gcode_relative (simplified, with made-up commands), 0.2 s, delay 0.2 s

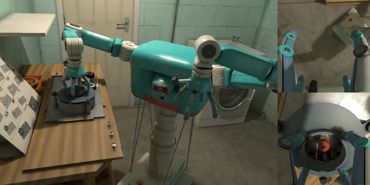R 435 -293 108, 3 -1 -100, -54 84 -2, 85, tips 0 -50 124, 49 0 123, 0 48 123, -49 0 123. L 394 262 209, 0 0 -100, 0 -100 0, 126, tips 0 73 123, 73 0 123, 0 -73 123, -73 0 123. Base. Camera 1054 435 603, -75 -46 -47, -55 83 6

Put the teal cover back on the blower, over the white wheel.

T1 G91 G1 X0.2 Y-0.3 Z-3.3 A0.0 B0.0 C0.0 S70.3
T1 M100 (index) 0.0 1.0 -1.0
T1 M100 (ring) 0.0 1.0 -0.9
